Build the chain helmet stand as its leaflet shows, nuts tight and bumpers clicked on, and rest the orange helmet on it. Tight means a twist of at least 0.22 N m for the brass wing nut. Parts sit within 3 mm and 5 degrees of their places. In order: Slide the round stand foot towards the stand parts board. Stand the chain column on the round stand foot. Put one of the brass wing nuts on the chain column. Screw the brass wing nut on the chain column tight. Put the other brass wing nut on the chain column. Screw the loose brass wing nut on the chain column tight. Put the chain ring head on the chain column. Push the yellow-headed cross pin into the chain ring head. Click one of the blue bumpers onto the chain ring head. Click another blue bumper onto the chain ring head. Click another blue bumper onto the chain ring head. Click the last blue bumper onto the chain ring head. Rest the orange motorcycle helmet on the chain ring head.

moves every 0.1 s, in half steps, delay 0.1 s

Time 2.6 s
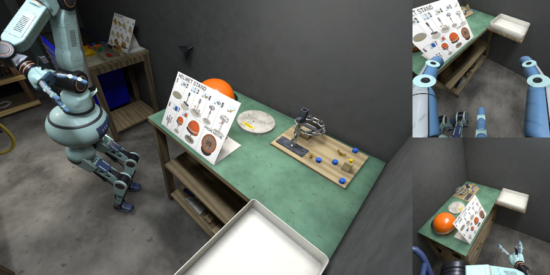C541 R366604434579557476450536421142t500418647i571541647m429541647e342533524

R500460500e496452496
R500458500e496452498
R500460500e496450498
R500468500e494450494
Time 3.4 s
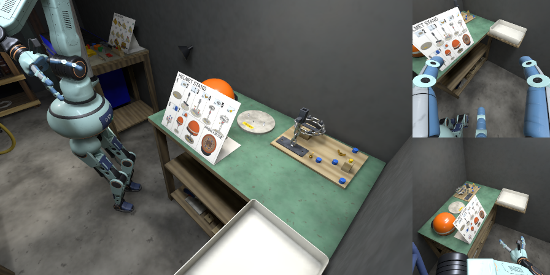C541 R367592434579557476450536421142t500418647i571541647m429541647e340517522

hold
hold
hold
B501499500
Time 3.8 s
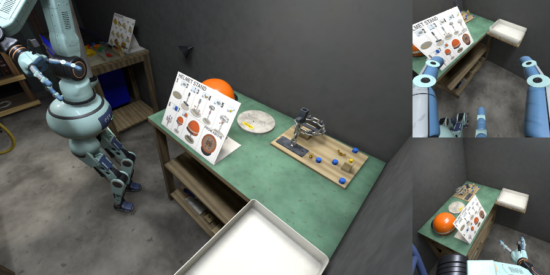C541 R366592434579557476450536421142t500418647i571541647m429541647e340517522

B503497500
B505494500
B508492500
B510490500
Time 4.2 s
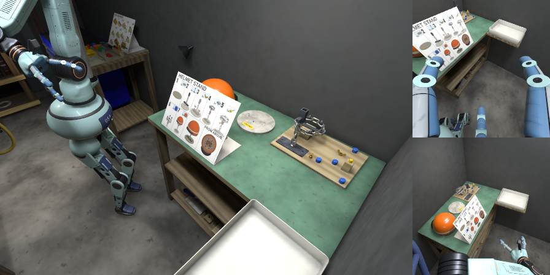C541 R368592431579557476450536421142t500418647i571541647m429541647e342517520

B511488500
B513485500
B515484500
R502500498 B517482500
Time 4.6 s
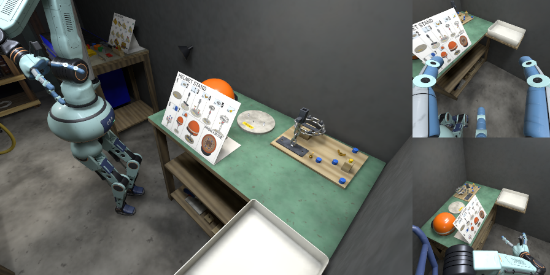C541 R373592425579557476450536421142t500418647i571541647m429541647e348517513

B519480500
B521477500
B522475500
B524474499
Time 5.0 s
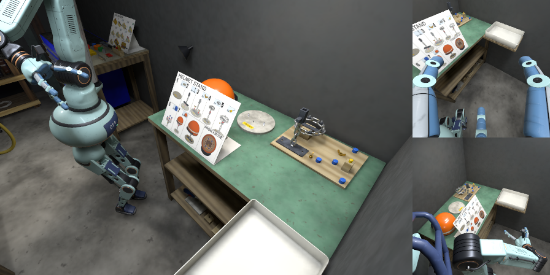C541 R382592414579557476450536421142t500418647i571541647m429541647e356517503

B526473499
B527471500
B528469500
B529468500
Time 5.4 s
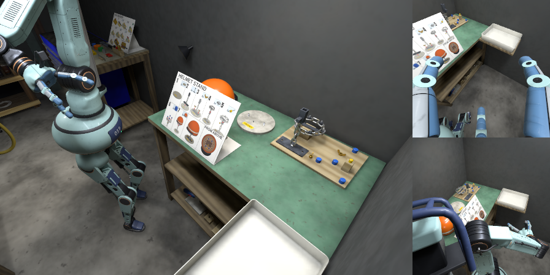C541 R392592400579557476450536421142t500418647i571541647m429541647e367517489

B531467500
B532466500
B533464500
B534462500
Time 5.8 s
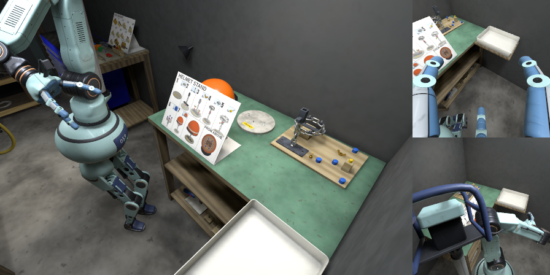C541 R405592384579557476450536421142t500418647i571541647m429541647e380517473

B535462500
B536462499
B535462499
B536460500
